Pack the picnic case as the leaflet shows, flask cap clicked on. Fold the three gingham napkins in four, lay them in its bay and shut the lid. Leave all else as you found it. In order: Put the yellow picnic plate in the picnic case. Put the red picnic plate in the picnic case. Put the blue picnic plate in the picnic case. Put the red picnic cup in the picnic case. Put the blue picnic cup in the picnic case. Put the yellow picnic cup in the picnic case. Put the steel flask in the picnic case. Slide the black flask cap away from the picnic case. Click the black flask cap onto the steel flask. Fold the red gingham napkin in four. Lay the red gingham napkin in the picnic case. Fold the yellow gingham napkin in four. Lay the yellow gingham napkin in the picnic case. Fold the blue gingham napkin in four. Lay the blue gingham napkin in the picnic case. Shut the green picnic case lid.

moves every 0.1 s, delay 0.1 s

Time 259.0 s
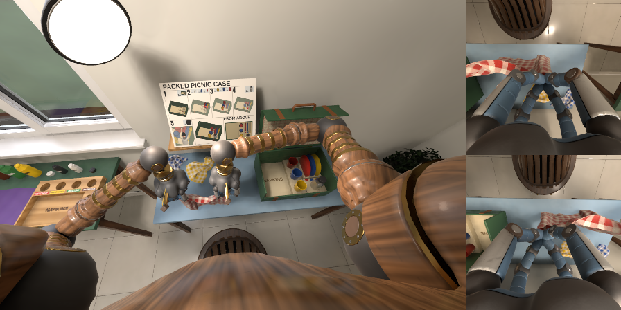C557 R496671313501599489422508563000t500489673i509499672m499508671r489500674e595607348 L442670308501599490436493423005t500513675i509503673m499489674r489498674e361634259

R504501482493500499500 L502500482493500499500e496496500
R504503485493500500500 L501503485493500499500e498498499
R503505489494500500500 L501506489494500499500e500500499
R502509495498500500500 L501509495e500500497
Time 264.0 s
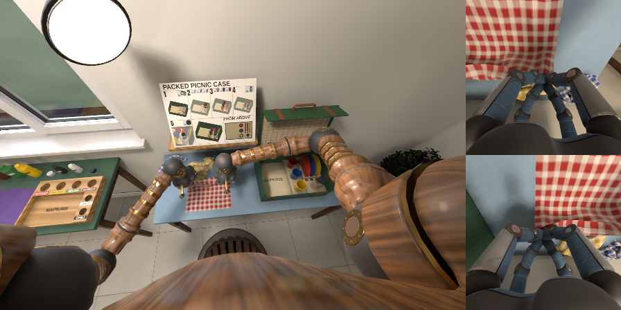C557 R492716350498598518422487562000t500488673i509499672m499508671r489500674e593617342 L437715344498598519437513424005t500514675i509503673m499489674r489499674e387657241

R501509482497500500500 L500509483497500500500
R501508482497500500500 L501509482496500500500
R501508482497500500500e497505498 L500508482496500500500e495497496
R501509482496500499500 L500508482496500499500e494496495
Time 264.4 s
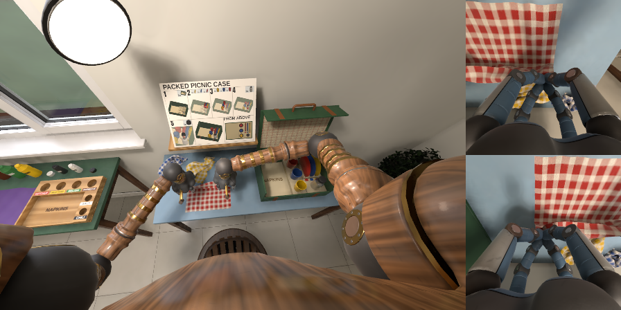C557 R492720343498599514422490562000t500488673i509499672m499508671r489500674e593621340 L436719337498599514437510423005t500514675i509503673m499489674r489499674e385656237

R501509482496500499500 L500509482496500499500e496497495
R501509483496500500500 L500510483497500500500
R502510484497500500500 L501510484497500500500
R502511484497500500500 L502510484497500499500
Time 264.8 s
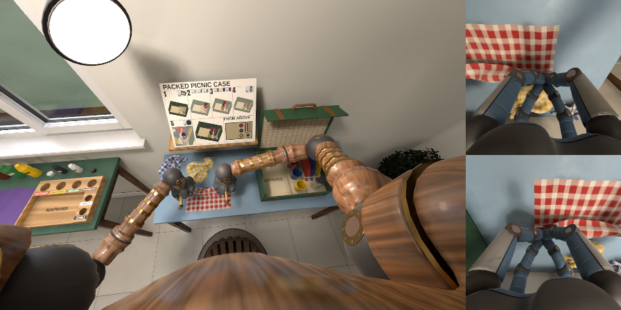C557 R492724335499600508422494563000t500488673i509499672m499508671r489500674e592623339 L436724329499600509437506423005t500513675i509503673m499489674r489499674e382654234

R501512483497500500500 L502511484496500499500
R502512484497500500500 L500512485496500500500
R501513485497500500500 L500513486497500500500
R501514487497500500500 L500514487498500500500
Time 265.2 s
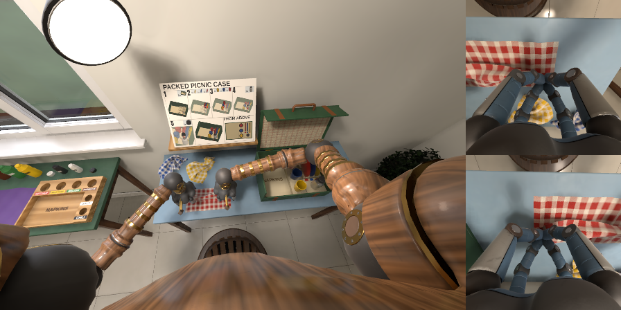C557 R493729329499600504422497563000t500488673i509499672m499508671r489500674e591627336 L436728323500600504437503423005t500513675i509503673m499489674r489499674e382654231

R502513489 L501513489498500500500
R502512491499500500500 L501511492e498499501
R501510492 L501510493499500500500
R501508494 L501509495
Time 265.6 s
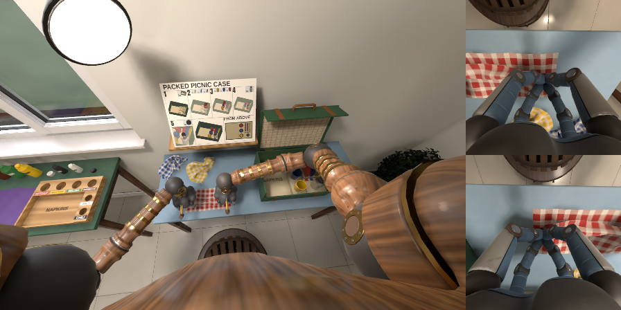C557 R493736323500600501422499563000t500489673i509499672m499508671r489501674e591630334 L436735318500600501437501423005t500513675i509503673m499489674r489499674e381653230

R501506496499500500500 L501506496
R501505497 L501504497499500500500
R501502498 L501502498
hold
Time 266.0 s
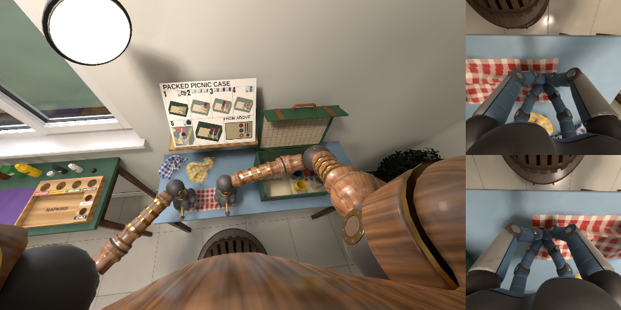C557 R493739322500600500422500563000t500489673i509499672m499508671r489501674e590632332 L436738316500600500437500423005t500513675i509503673m499489674r489499674e381653229

hold
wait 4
R500501498e497499502 L500502498
R500503498 L499504496
R500504498 L499505496
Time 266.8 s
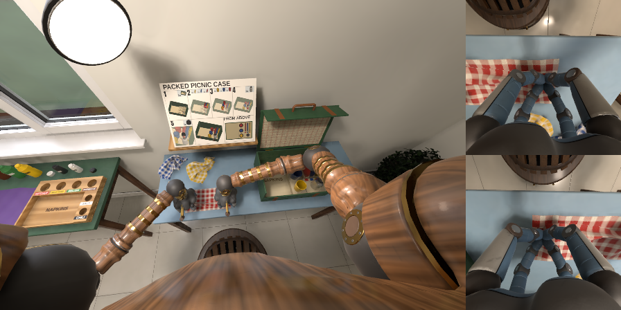C557 R493739321500600500422500563000t500489673i509499672m499508671r489501674e590632333 L436739316500600500437500423005t500513675i509503673m499489674r489499674e381653229

R500504498 L499504497
L500502498
R500501499
hold
